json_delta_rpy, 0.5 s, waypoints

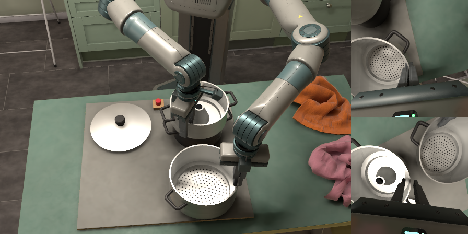R 667 147 979, 0 0 -100, 99 -15 0, 28. L 772 342 938, 0 0 -100, -28 96 0, 2. Base. Camera 1427 356 2016, -60 -19 -78, -32 95 1

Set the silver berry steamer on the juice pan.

{"right": {"position": {"x": -0.6, "y": 0.4, "z": 26.4}, "rotation": {"roll": -0.1, "pitch": 0.0, "yaw": 0.0}}, "left": {"position": {"x": -0.2, "y": -0.4, "z": 6.4}, "rotation": {"roll": 0.1, "pitch": -0.1, "yaw": 0.0}, "grip": 0.00}, "base": {"forward": 0.1, "left": -0.1, "turn_left": 0.0}}
